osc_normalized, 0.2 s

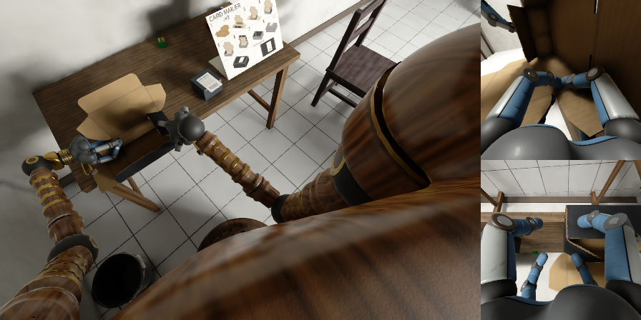R 651 -28 882, 64 12 -76, 39 80 46, 92, tips 0 -60 178, 60 -4 178, -4 52 177, -57 0 178. L 746 230 853, 20 -92 -34, -66 13 -74, 6, tips 0 12 169, 9 1 167, -3 -13 169, -11 -2 169. Base. Camera 86 -27 1633, 37 -20 -91, -47 -88 0

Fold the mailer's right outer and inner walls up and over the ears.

[0.010, 0.017, -0.030, -0.015, 0.136, 0.004, 0.09, 0.000, 0.000, 0.000, 0.000, 0.000, 0.000, 0.000, 0.000, 0.000, 0.000, 0.000, 0.000, 0.001, -0.002, 0.000, 0.000, 0.000, 0.000, 1.00, 0.000, 0.000, 0.000, 0.000, 0.000, 0.000, 0.000, 0.000, 0.000, 0.000, 0.000, 0.000, 0.000, 0.000, 0.000]
